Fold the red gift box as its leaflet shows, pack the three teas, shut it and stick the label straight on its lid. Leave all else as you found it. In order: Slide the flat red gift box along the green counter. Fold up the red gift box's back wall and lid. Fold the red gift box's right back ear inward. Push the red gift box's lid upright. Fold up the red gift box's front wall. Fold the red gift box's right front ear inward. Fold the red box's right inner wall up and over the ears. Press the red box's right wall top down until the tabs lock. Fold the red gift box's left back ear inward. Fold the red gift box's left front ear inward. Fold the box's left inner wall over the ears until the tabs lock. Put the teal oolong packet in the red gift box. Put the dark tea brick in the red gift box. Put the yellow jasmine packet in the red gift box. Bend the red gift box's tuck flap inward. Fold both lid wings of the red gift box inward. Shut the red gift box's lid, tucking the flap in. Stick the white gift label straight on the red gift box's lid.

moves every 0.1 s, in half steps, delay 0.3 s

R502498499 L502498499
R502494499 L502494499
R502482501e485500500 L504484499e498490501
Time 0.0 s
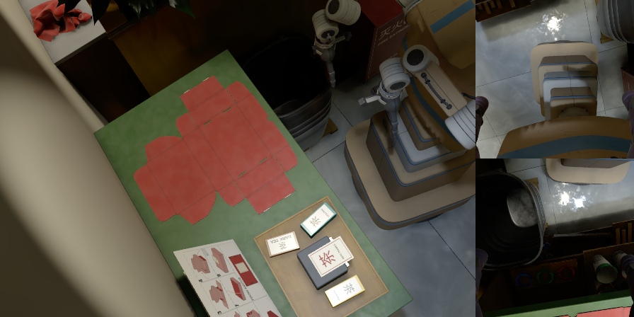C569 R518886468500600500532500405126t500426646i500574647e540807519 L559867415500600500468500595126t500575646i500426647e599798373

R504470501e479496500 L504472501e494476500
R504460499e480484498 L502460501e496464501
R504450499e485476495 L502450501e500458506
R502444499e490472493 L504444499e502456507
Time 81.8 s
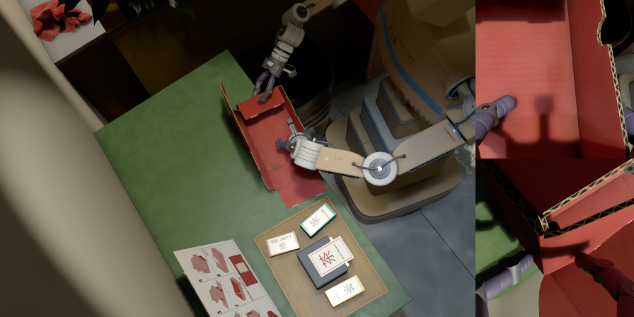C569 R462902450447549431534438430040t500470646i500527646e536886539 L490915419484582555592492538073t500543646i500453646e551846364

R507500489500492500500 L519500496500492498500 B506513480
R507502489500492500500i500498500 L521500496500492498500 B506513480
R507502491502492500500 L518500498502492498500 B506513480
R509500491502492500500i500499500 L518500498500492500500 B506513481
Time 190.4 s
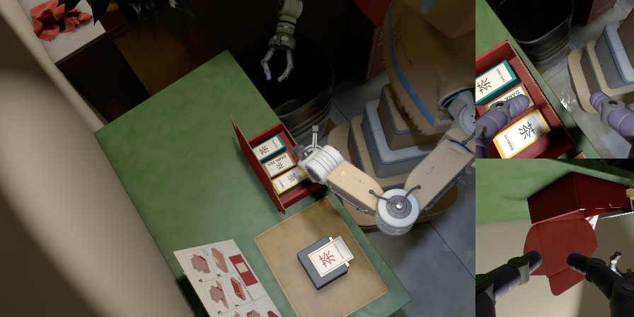C569 R478888461475529408592478468024t500479646i500520647e544858553 L505871391499585553600503496056t500541646i500469647e551802323

Lt500497499 B507502511
Lt500491497i500516495 B516507528
Lt500495500i500501500 B525512545
Lt500497501 B531514556
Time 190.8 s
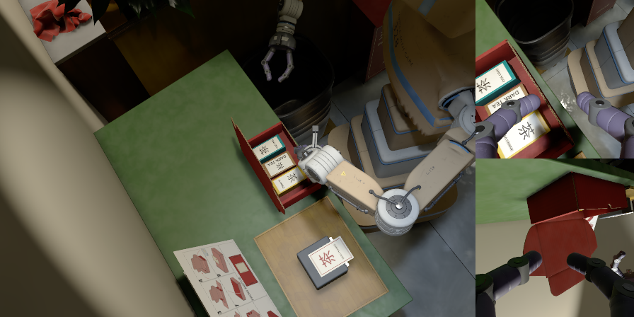C569 R478888461475529408592478468024t500479646i500520647e544858553 L506871391499585553600503496033t500528646i500478647e551802323

Lt500501501i500497501 B533515558
Lt500499501i500497501 B530514554
Lt500498500 B523511542
B513506524
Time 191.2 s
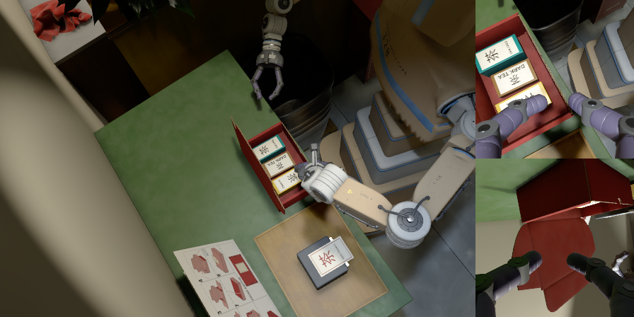C569 R468888441486529405595478479024t500479646i500520647e522858539 L504871374493585552600503508022t500521646i500483646e558802313

hold
Li500499500
hold
hold
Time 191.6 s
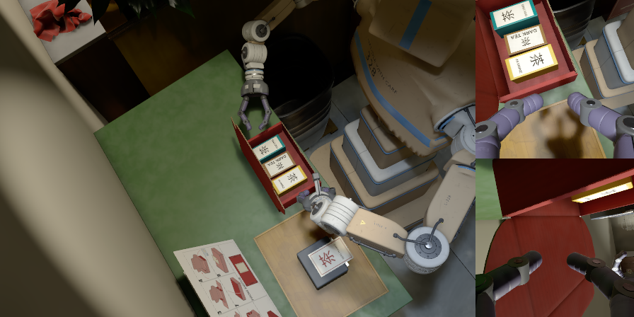C569 R461888418498530405597478491024t500479646i500520647e503858524 L505871356487585551598503520023t500520646i500481647e566802302

hold
hold
hold
L504496502
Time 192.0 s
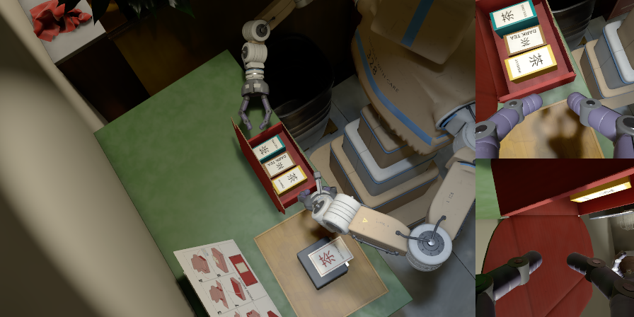C569 R461888419498529404597478491024t500479646i500520647e503858524 L505871357486585551598503520024t500520646i500480647e566802302

hold
hold
E492500
E467500
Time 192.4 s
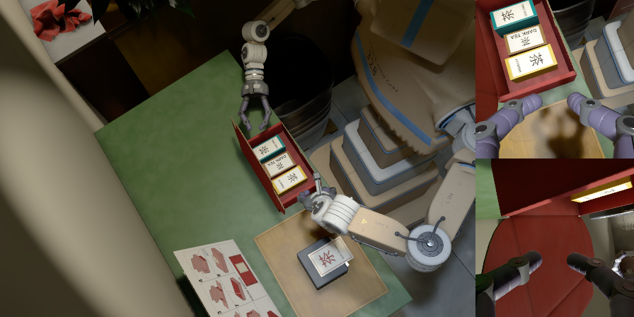C569 R461888418498529404597478491024t500479646i500520647e503858524 L505871357487585551598503520024t500520646i500480647e566802302

E435500
E407500
E396500
E407500
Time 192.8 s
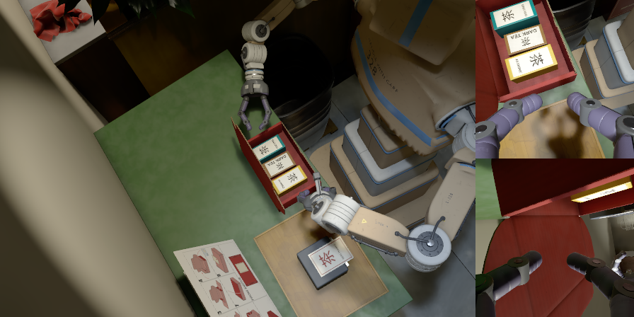C569 R461888418498529404597478491024t500479646i500520647e503858524 L505871357487585551598503520024t500520646i500480647e566802302

E437500
hold
hold
hold
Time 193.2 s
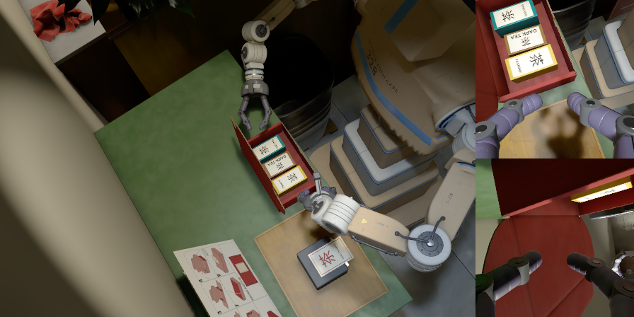C569 R461888418498529404597478491024t500479646i500520647e503858524 L505871357487585551598503520024t500520646i500480647e566802302

hold
hold
hold
R491494511498498506500 L485488494520494508500
R480490522494494510500 L469478487543490516500
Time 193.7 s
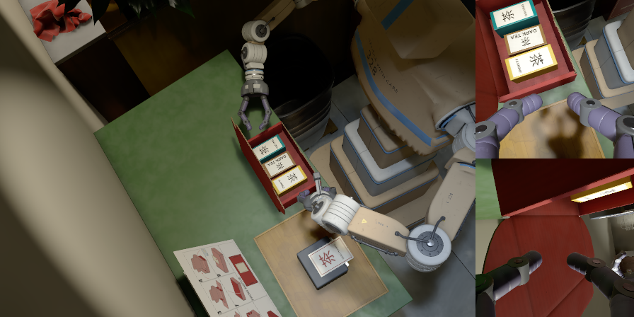C569 R461888418498529404597478491024t500479646i500520647e503858524 L505871357487585551598503520024t500520646i500480647e566802302

R475488524493494512500 L465474481551488519500
R475488524493494512500 L462474482552488521500
R476486522493494512500 L461474484552488521500
R478484521493494512500 L461474484552486521500
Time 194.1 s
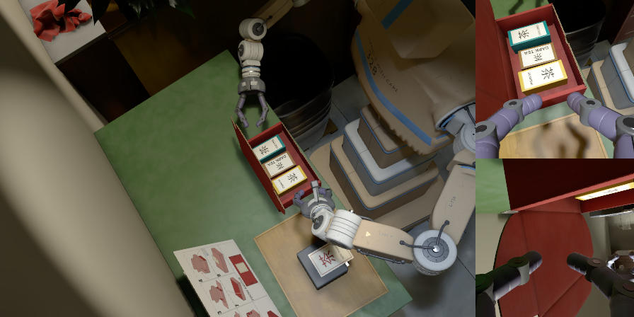C569 R458887421499527404598482494024t500479646i500520647e501857524 L500868356478572566596505526024t500520646i500480647e570806300

R481480516493494512500 L461476484552486521500
R483476510493494512500 L462476487552486521500
R484472508494496510500 L462476488552488521500
R484472508494496510500 L461478495548488520500
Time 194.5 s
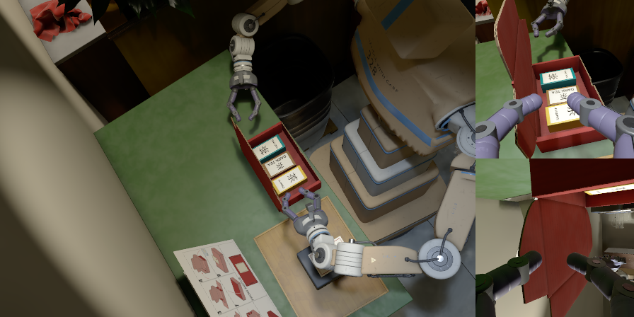C569 R452884426501521402600491499024t500479646i500520647e498854525 L491862352463539584592508537024t500520646i500480647e575818299

R485474509493494512500 L464484513533490514500
R485474509491494511500 L471488533517494507500
R484472508492496510500 L472492547507498503500
R484476507494496510500 L476494548
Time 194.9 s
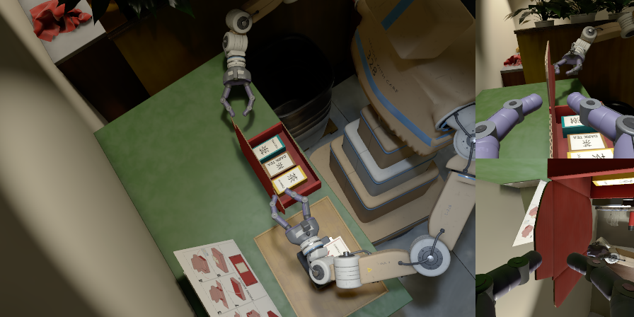C569 R448879428503517401600500503024t500479646i500520647e495851524 L482857350453502588588505547024t500520646i500480647e573832304

R491484505 L487496531
hold
L504496502
hold
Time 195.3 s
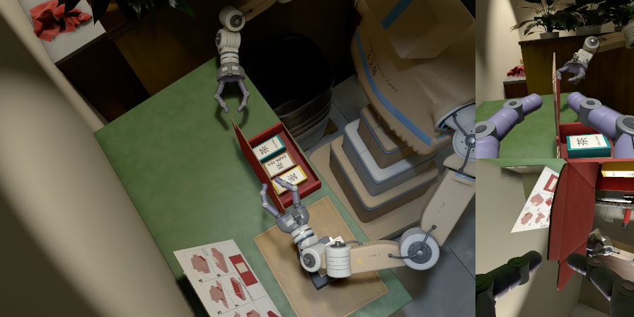C569 R444874429506512401599508507024t500479646i500520647e491848522 L475855359452497587587505548024t500520646i500480647e569837309

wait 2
R503498497 L503498499
L503498497
R505496498
L504496500
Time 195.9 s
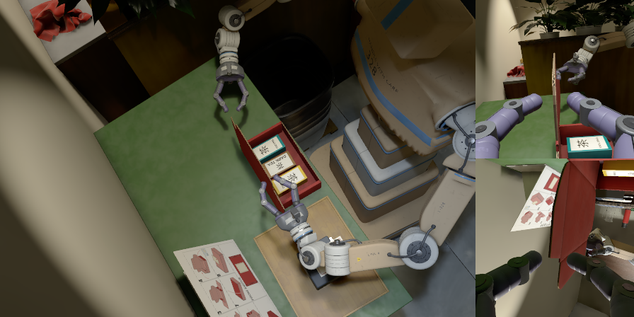C569 R444874429506512401599508507024t500479646i500520647e491847522 L475855360451497587587505549024t500520646i500480647e568837309

hold
hold
Lt500495500i500506500
hold
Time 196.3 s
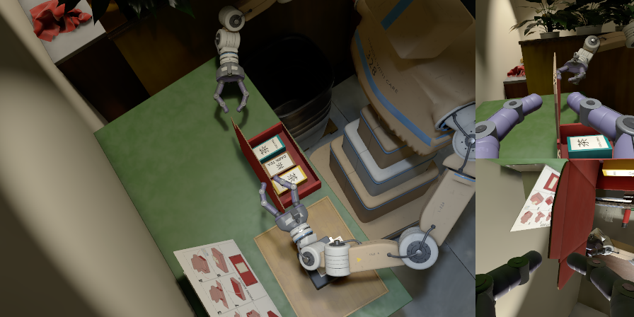C569 R444874429506512401599508507024t500479646i500520647e491847522 L475855359451497587587505549024t500520646i500480647e568837309

Lt500495500i500506500
Lt500495500i500506500
Lt500495500i500506500
Lt500495500i500506500
Lt500495500i500506500
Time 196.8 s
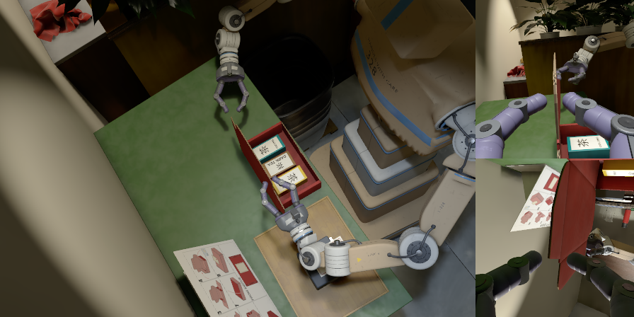C569 R444874429506512401599508507024t500479646i500520647e491847522 L475855359451497587587505549014t500515646i500485647e568837309

Lt500495500i500506500
L506498502491498507500t500499500i500503499
L511498505472494521500t500494497i500511495
L516498509457492530500t500489494i500519490e527472472
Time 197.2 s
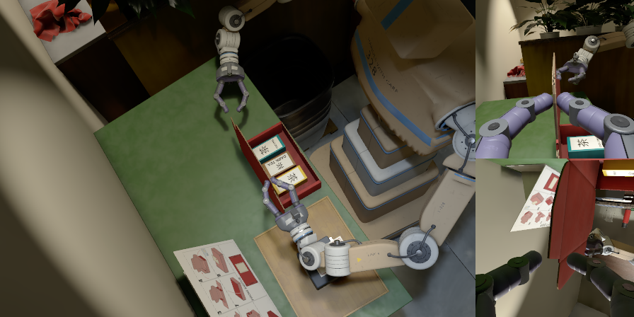C569 R444874429506512401599508507024t500479646i500520647e491847522 L475855359451497587587505549001t500509646i500492647e568837309

L518500509452492532500t500485492i500522487e527466470
L517502507454492533500
L517504507454490533500t500485493i500523488
L515508506456486534500t500486493
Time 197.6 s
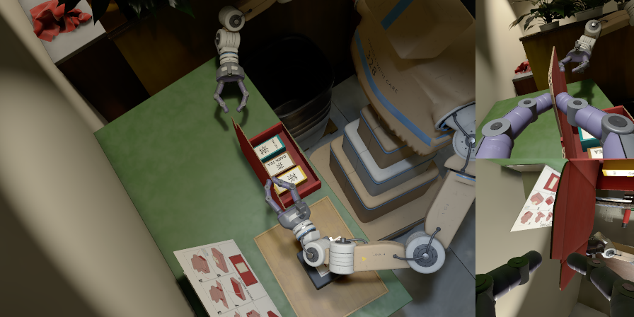C569 R444874429506512401599508507024t500479646i500520647e491847522 L476855360448506585583526549000t500508646i500493647e572834305

L515514506458482534500
L515518506458482533500
L515520506458480534500
L510524506459478535500
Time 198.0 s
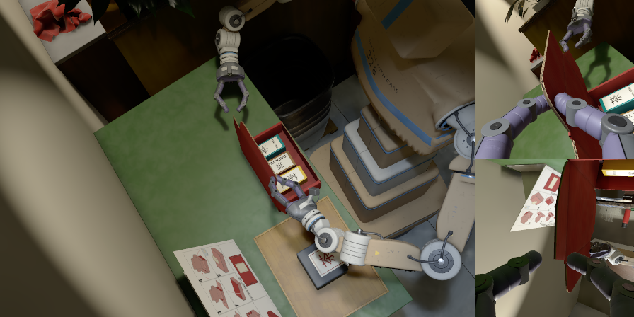C569 R444874429506512401599508507024t500479646i500520647e491847522 L479856362438519576568561540000t500507645i500492647e580830300

L509528504461476536500t500490495i500527485
L507532503465474537500e518544514
L506534502466474540500t500493497i500531484e512556524
L504534502468474541500t500491496i500531485e507568535
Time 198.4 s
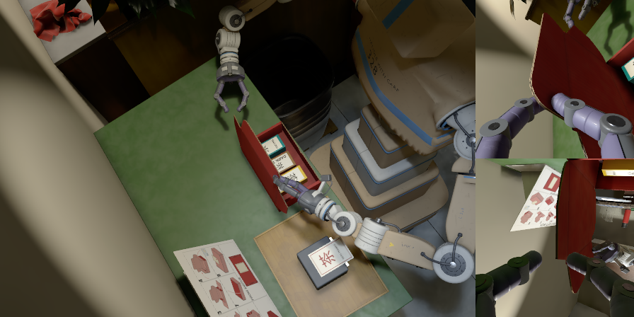C569 R444874429506512401599508507024t500479646i500520647e491847522 L481857363422520560543586527000t500504644i500488648e587832299

L504536502468472541500
L502538501472470542500
L500536500475470544500t500495497i500532484
L497534497478472547500
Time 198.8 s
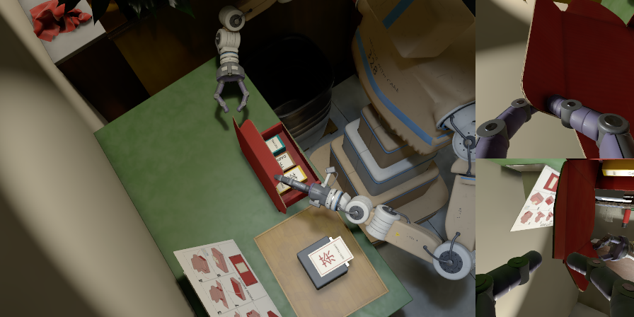C569 R444874429506512401599508506024t500479646i500520647e491847522 L482860364410509543515598512000t500501643i500486649e590842303

L497532497478472547500
L499526497483476536500t500493496
L503518499491484522500i500529485
L503510499495492511500
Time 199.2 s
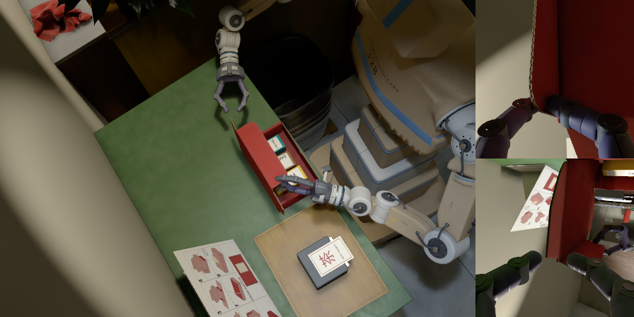C569 R444874429506512401599508506024t500479646i500520647e491847522 L481866363405480523477597490000t500500643i500487649e589860317

hold
L503506497
hold
hold
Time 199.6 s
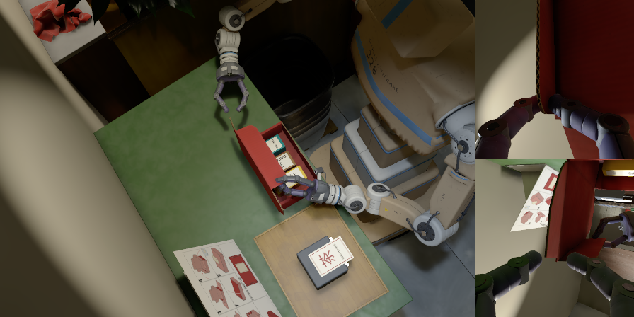C569 R444874429506512401599508507024t500479646i500520647e491847522 L480868363408463514461589478000t500501643i500488649e587868329

L503502497502502496500i500527486
L505494498509510478500t500496498i500514495
L508486497517520459500t500501500i500499500e516446420
L510480498520526452500t500502500i500498500
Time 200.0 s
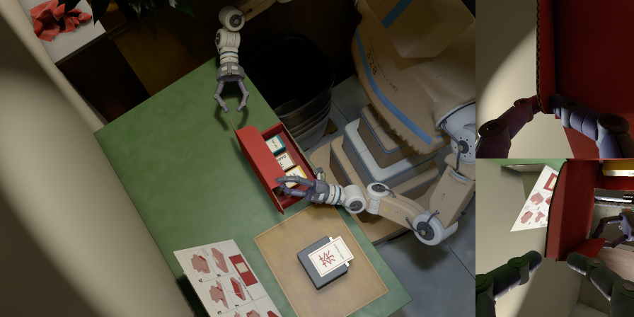C569 R444874429506512401599508507024t500479646i500520647e491847522 L480868363408463514460589478000t500501643i500488649e586868329

L510478498521528450500t500504500i500497499
L509476499522528451500t500513502i500493498
L506476496525528454500t500515502i500494497
L505474493529528456500t500512502i500496497
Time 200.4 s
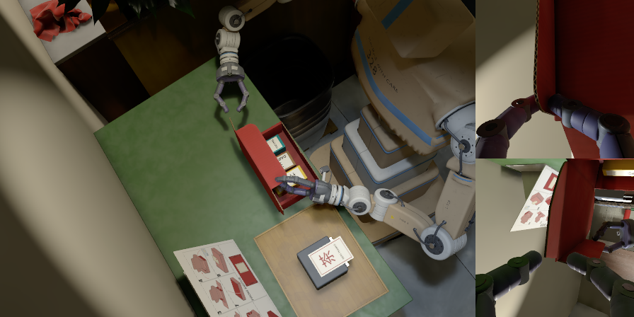C569 R444874429506512401599508507024t500479646i500520647e491847522 L481866363404484523481598492002t500502643i500484650e589858315

L506476490531528457500i500500498
L523472475528524459500t500503501i500502500
L539472462523522466500
L539480462505518487500
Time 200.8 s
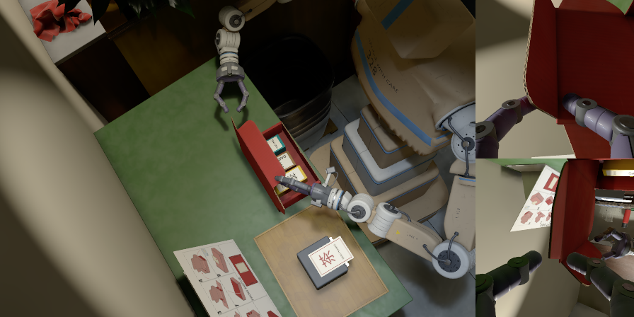C569 R444874429506512401599508507024t500479646i500520647e491847522 L482862363410510541515598510023t500517645i500478647e591842303

L529492467488516508500i500501500
L514502471474514522500
L505510476467512527500e501494498
L501510481464512530500e496496498
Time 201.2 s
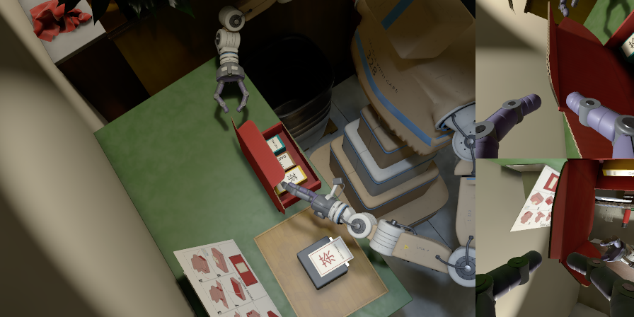C569 R444874429506512401599508507024t500479646i500520647e491847522 L489858357420521556538590519024t500520646i500479647e596830296

L501510481462512534500e496500500
L503510482465512533500
L503512482463512532500
L501512481463512532500
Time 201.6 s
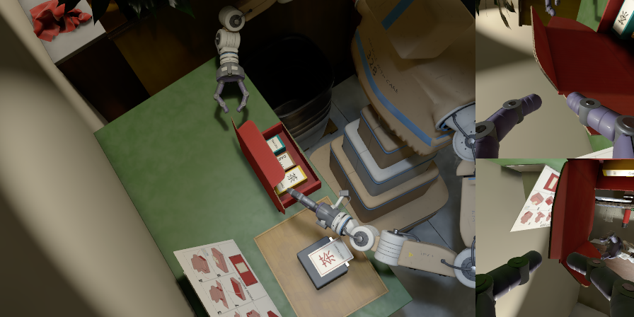C569 R444874429506512401599508507024t500479646i500520647e491847522 L490860352422520559524597498024t500520646i500479647e598828295

L501510481463512532500
L503510482463510532500
L503510482465510533500
L501512481463512532500
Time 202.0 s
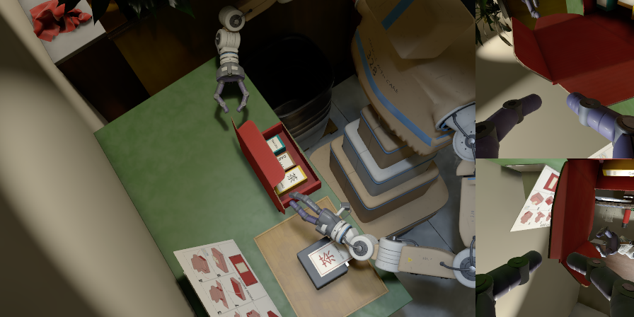C569 R444874429506512401599508507024t500479646i500520647e491847522 L490863348423517562495594467024t500520646i500479647e597828296

L501512481463512532500
L501510481463512532500
L503510482463512532500
L503510482463510532500
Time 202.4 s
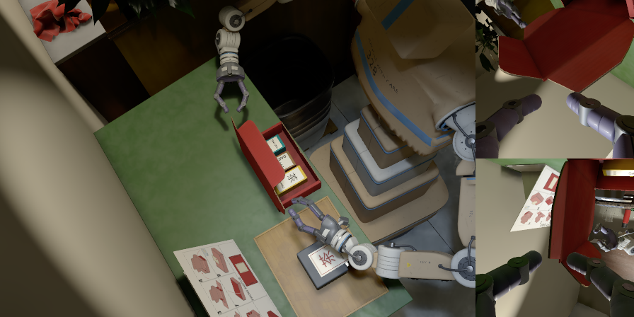C569 R444874429506512401599508507024t500479646i500520647e491847522 L491866343424516564470578445024t500520646i500479647e597829296

L501510483463510532500
L501510483464512530500
L501510481464512530500
L503510482463512532500
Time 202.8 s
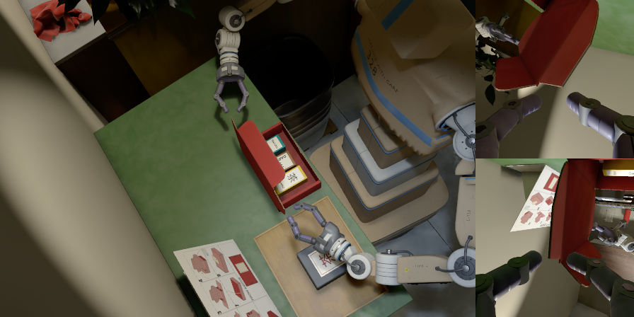C569 R444874429506512401599508507024t500479646i500520647e491847522 L491868339426516566448550430024t500520646i500479647e595829296

L502508484465510531500
L502506490479506519500
hold
hold
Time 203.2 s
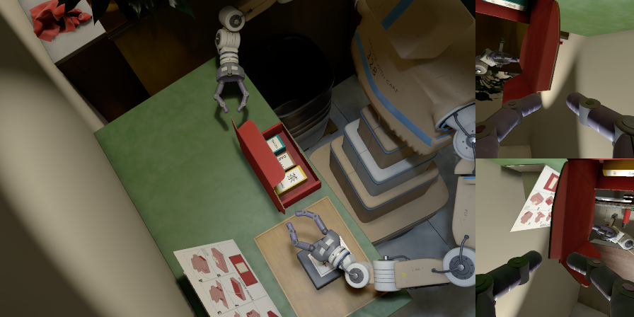C569 R444874429506512401599508507024t500479646i500520647e491847522 L491871335428517568434515426024t500520646i500479647e593828296

hold
hold
hold
R498498504 L497496503 B499501501
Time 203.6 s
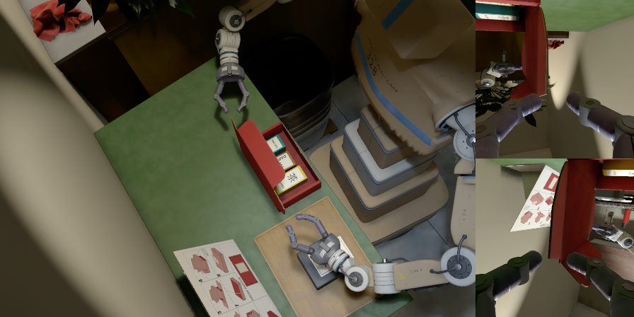C569 R444874429506512401599508507024t500479646i500520647e491847522 L491872333429517568431503427024t500520646i500479647e592828296

R493498506 L490496504500502500500 B497502503
R490496509500502500500 L482496508 B494502505
R488496512500504500500 L477496508500502500500 B492503507
R483496519 L470496514500504500500 B490504508
R479496517500504500500 L465498511500504500500 B489505509
R474496519500506500500 L459498513500504500500 B487506511
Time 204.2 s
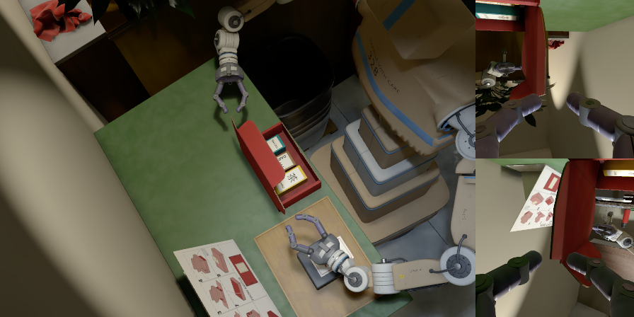C569 R444874428506512401599508507024t500479646i500520647e491847521 L490872333429517568431503428024t500520646i500479647e592829297

R473498521 L457498514500504500500 B486506512
R475496521499504502500 L458496514500504500500 B486506512
R475496521500506500500 L456496515 B486506512
R477496520500506500500 L460496514498502499500 B487505511
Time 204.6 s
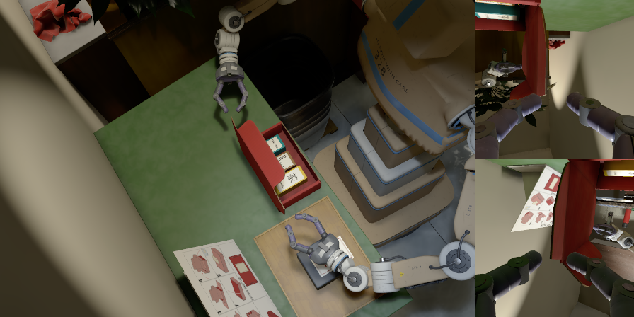C569 R444874429505512401600507506024t500479646i500520647e492844518 L490872334429517569431503428024t500520646i500479647e592831300

R477496520 L462498515498504499500 B488505511
R479496519500504500500 L464498513500504500500 B489505510
R484496514 L470496510 B491504508
R490496511500502500500 L480496508500502500500 B493503506
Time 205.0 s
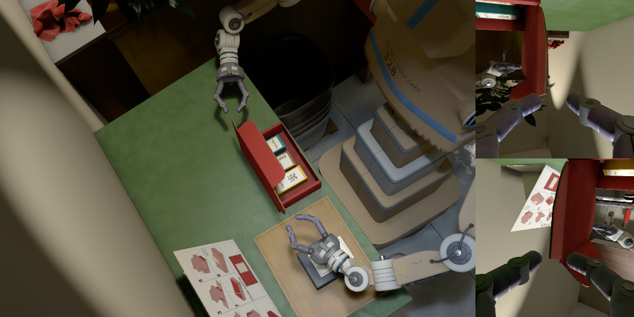C569 R444874429505511401600508506024t500479646i500520647e493842514 L490872333429517568431503427024t500520646i500479647e593832306

R492496507 L486498504 B494502505
R498498504500502500500 L494498503 B496502503
hold
hold
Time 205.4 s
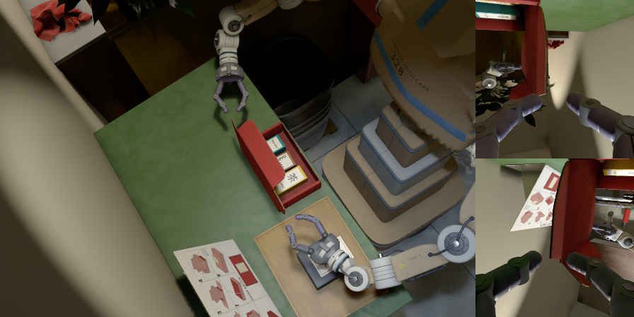C569 R444874429506511401599508507024t500479646i500520647e493839510 L490872333429517568431503428024t500520646i500479647e592833311

hold
hold
hold
R508496486509500505500 L495500518497500505500
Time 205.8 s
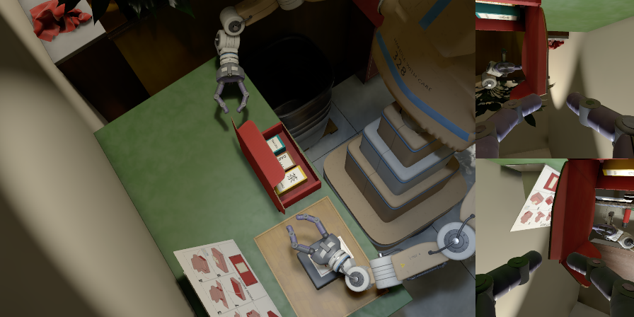C569 R444874428506511401599508506024t500479646i500520647e494839510 L491872333429517568431503427024t500520646i500479647e592833312

R507496470519498508500 L484504534497500510500
R507496465525498509500 L480504541496500512500
R508494464525500509500 L479504543494500511500
R508496464524500511500 L480504541493500512500
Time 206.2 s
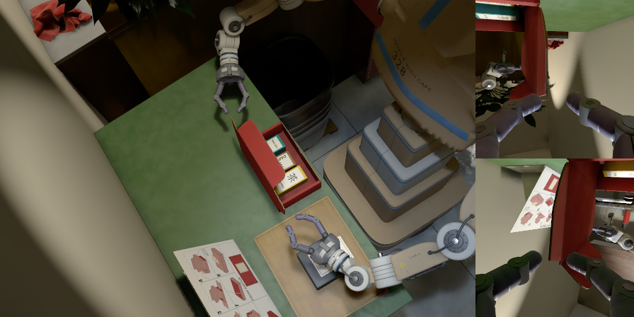C569 R444874427505514401599509507024t500479646i500520647e494839510 L490873335429517568431502427024t500520646i500479647e591834312

R508496468522498510500 L484504539496500512500
R506496480 L489502524
R505496491505500503500 L498498508499500502500
hold
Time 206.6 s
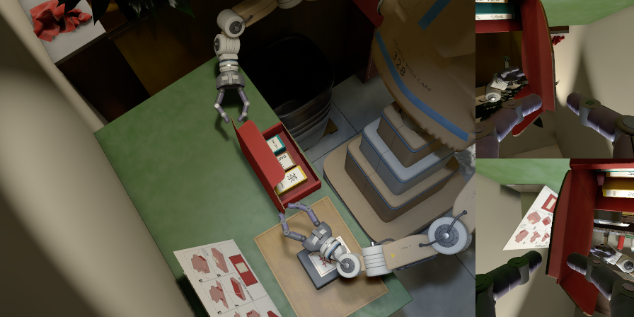C569 R445874419505531405599514510024t500479646i500520647e492836509 L484874344428513568431493428024t500520646i500479647e588837317

hold
hold
hold
R507496499 L506496501
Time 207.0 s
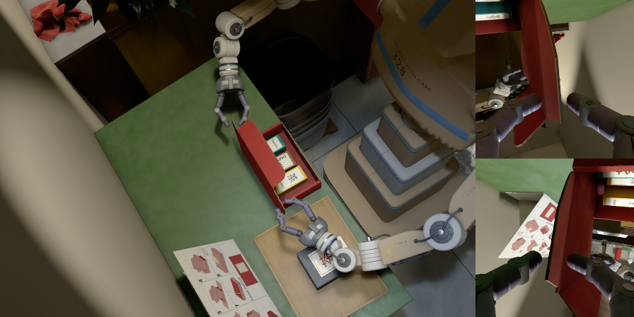C569 R445875417504537407598516511024t500479646i500520647e492835508 L483875346428512568431491428024t500520646i500479647e586838319

hold
hold
hold
Rt500505500i500495500 Lt500494500i500506500
hold
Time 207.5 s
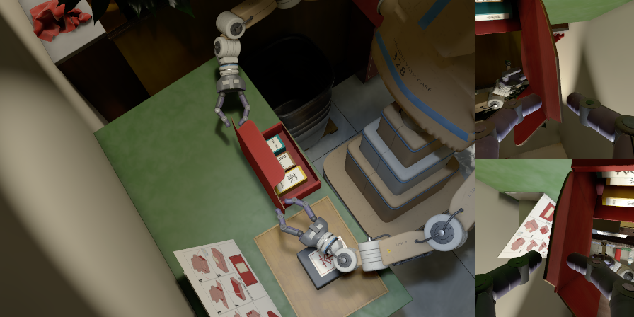C569 R445875417504537407598516511024t500479646i500520647e492835509 L483875346427512568431491428024t500520646i500479647e586838318

Rt500505500i500495500 Lt500494500i500506500
Rt500505500i500495500 Lt500494500i500506500
Rt500505500i500495500 Lt500494500i500506500
Rt500505500i500495500 Lt500494500i500506500
Rt500505500i500494500 L504496500t500494500i500506500
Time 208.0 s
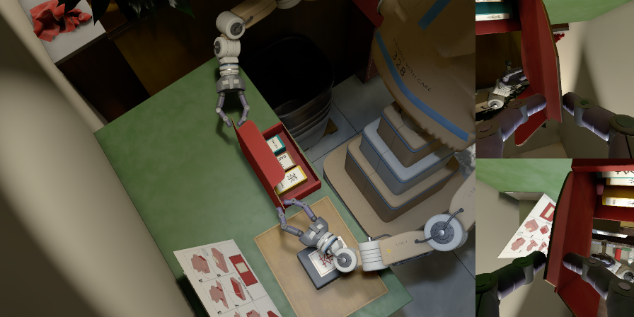C569 R445875417504537407598516511014t500484646i500515647e492835508 L483875346427512568431491428013t500514646i500485647e586838318

Rt500505500i500494500 Lt500500499i500506500
Rt500505500i500494500 Lt500493496i500511495
Rt500506497i500490495 Lt500485492i500521488
Rt500513492i500480488 Lt500479489i500527483
